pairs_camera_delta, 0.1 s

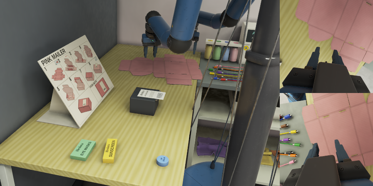R 303 -253 1744, -11 99 9, -98 -13 14, 51. L 56 -214 1569, -5 72 70, 99 -6 14, 41. Base. Camera 617, 3 -90 -43

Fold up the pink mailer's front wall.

R: position x=+17 y=-8 z=+14 rotation rx=-0.5 ry=-11.5 rz=-1.0 | L: position x=+35 y=-13 z=+45 rotation rx=+3.3 ry=+3.5 rz=+2.3 | base forward=+0 left=+0 turn_left=+0.0
